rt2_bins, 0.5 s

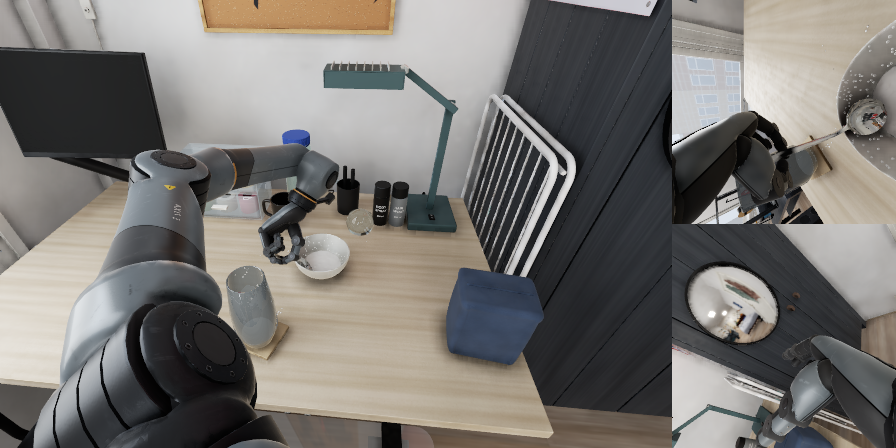R 578 -63 371, 37 93 -7, 89 -38 -24, 96, tips 17 -13 122, 29 106 124, 6 107 125, -18 107 121. L 352 553 132, -39 -58 -71, 66 -72 22, 0, tips 17 -38 107, 25 -53 109, 6 -45 63, -14 -43 56. Camera 106 67 650, 51 61 -60, 77 -64 0

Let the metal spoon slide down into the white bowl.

0 128 128 128 128 128 128 0 128 128 128 128 128 128 128 128 128 128 128 128 128 128 128 128 128 128 208 128 140 128 129 113 128 128 130 134 128 129 132
